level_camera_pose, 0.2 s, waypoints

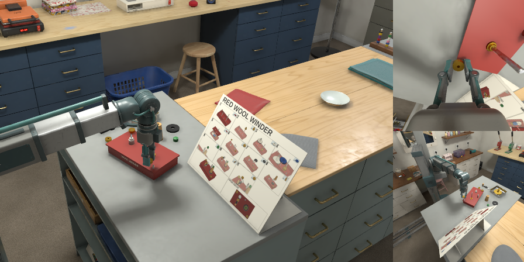R -136 893 1141, 0 100 0, 35 0 94, 24. Base. Camera 986, 2 56 83, 100 -4 0
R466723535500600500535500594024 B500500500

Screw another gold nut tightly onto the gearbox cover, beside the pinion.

R469723537500600500502500600015
